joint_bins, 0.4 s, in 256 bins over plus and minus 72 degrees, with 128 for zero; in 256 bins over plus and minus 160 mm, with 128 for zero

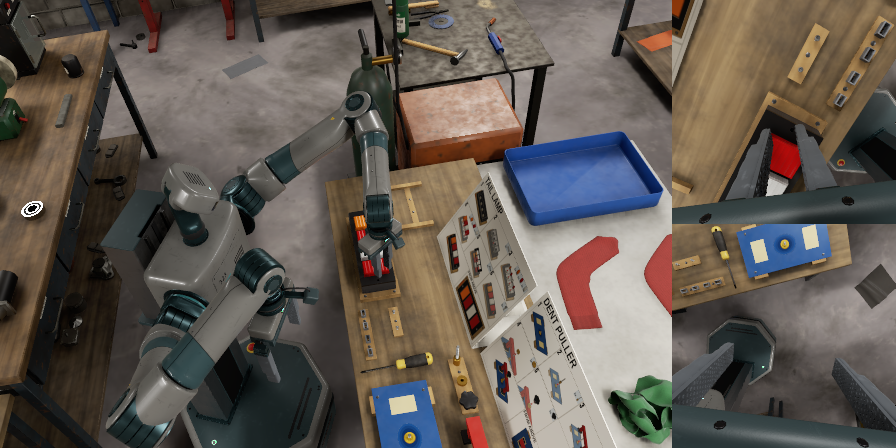R joints 148 48 -101 100 -45 115 -122, 417 -299 446, 0 0 -100, 0 -100 0, 128. L joints 118 39 -111 120 108 -78 43, 505 176 121, -1 0 -100, -52 -85 0, 30. Torso joints 628. Base. Camera 805 -856 1541, -25 62 -75, 96 26 -11

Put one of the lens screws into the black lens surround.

128 128 128 128 128 128 128 255 123 103 125 106 130 135 171 44 128 128 128 128
